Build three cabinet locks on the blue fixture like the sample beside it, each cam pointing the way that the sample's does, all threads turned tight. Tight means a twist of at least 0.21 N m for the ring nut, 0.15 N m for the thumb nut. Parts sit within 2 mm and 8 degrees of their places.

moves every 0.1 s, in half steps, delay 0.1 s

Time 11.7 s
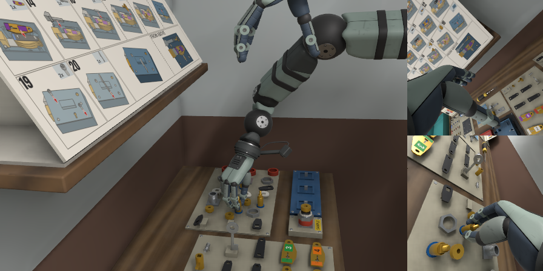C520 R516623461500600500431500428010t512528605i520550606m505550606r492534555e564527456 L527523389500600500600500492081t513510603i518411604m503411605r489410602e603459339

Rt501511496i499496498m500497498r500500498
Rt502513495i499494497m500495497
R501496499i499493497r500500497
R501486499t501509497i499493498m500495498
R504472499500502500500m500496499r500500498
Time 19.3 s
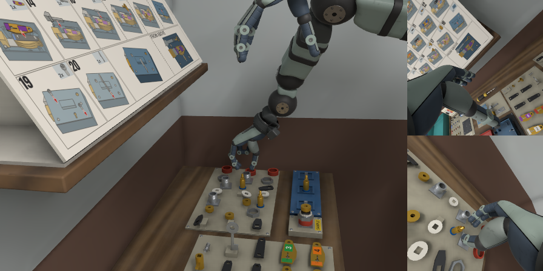C520 R522612492500600499408500539025t512521604i520558605m505558605r492534555e565509448 L527523389500600500600500492081t513510603i518411604m503411605r489410602e603459339

R503498497
hold
hold
hold
hold
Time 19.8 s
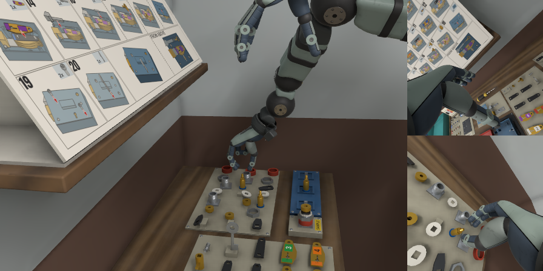C520 R521612492500600500408500540025t512521604i520558605m505558605r492534555e565509447 L527522389500600500600500492081t513510603i518411604m503411605r489410602e603459339

R504500499
hold
hold
hold
R500514497
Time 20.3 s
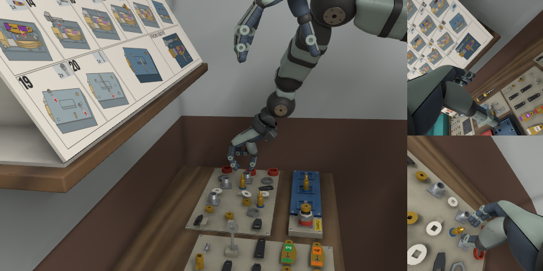C520 R522613492500600500408500540025t512521604i520558605m505558605r492534555e565510448 L527523389500600500600500492081t513510603i518411604m503411605r489410602e603459339

R497532497
R499538499
R501534499
R503524497
R503514497e496522496
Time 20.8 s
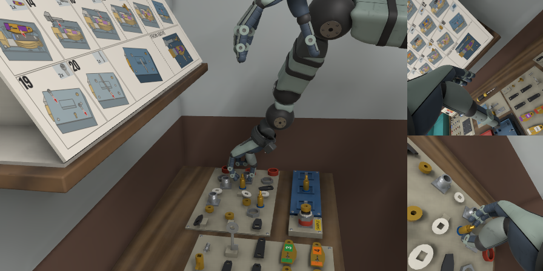C520 R521621492500600500408500540025t512521604i520558605m505558605r492534555e564516449 L527523389500600500600500492081t513510603i518411604m503411605r489410602e603459339

Re497514494
R501500499
hold
Rt500501500i500499500m500499500
Rt500504500i500496500m500496500
hold
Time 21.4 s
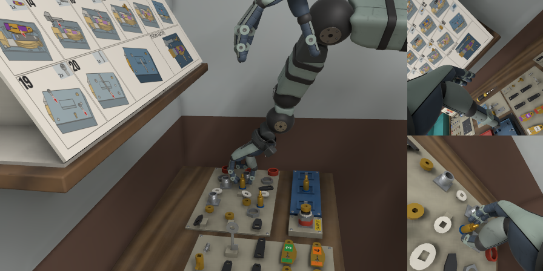C520 R521623492500600500408500540024t512521604i520558605m505557605r492534555e563518449 L527523389500600500600500492081t513510603i518411604m503411605r489410602e603460339

Rt500504500i500495500m500496500
Rt500503500i500495500m500496500
Rt500503500i500495500m500496500
Rt500503500i500495500m500496500
Rt500503500i500495500m500496500
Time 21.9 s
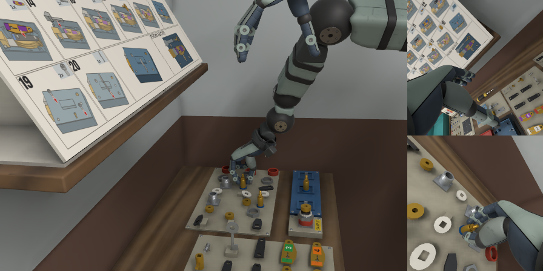C520 R521623492500600500408500540012t512527604i520551605m505551605r492534555e563518449 L527523389500600500600500492081t513510603i518411604m503411605r489410602e603460339

Rt501500500i499499500m500501500
Rt501505499i499498499m500499500r500500499
Rt502509497i499497498m500498498r500500497
Rt501510497i499496498
R501496499t501510497i499494498m500496498
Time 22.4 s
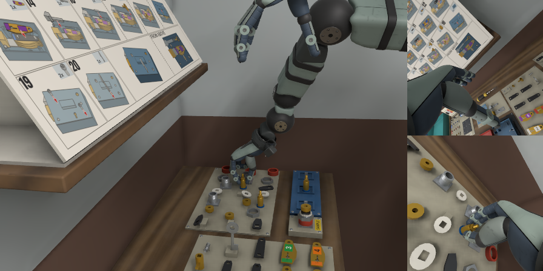C520 R521623492500600500408500540009t513529604i520550605m505549604r492534554e563518449 L527523389500600500600500492081t513510603i518411604m503411605r489410602e603460339

R501486499i499493498r500500498
R507474499t501508498m500497499r500500498
R530464502r500500498
R559462506i498494498r500500498
R583468510500498500500
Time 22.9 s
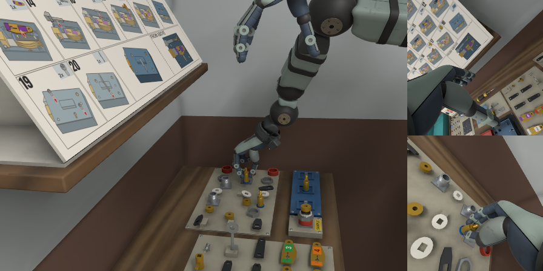C520 R524618492500600500408500540007t512529604i521549605m506549604r492534551e564514448 L527523389500600500600500492081t513510603i518411604m503411605r489410602e603460339

R597478513t502508497r500500498
R603486516
R605492518
R603498516r500501499
R597504513
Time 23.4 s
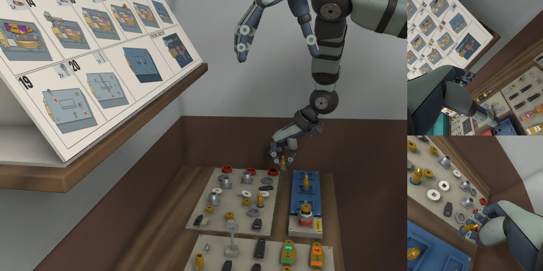C520 R552613497499600500408499540008t512529604i520549605m506549604r492534548e567508456 L527523389500600500600500492081t513510603i518411604m503411605r489410602e603460339

R575510510
R548514506501498499500
R524510502t503508498m499497500r500501499
hold
hold
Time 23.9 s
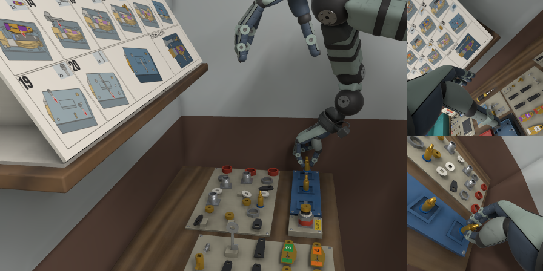C520 R566616500500600500408500539008t512529604i520549605m505548604r492536547e571511469 L527523389500600500600500492081t513510603i518411604m503411605r489410602e603460339

hold
R501498499500502500500
R501498499500508503500e492506486
R500500497503516506500
R501500496503520506500
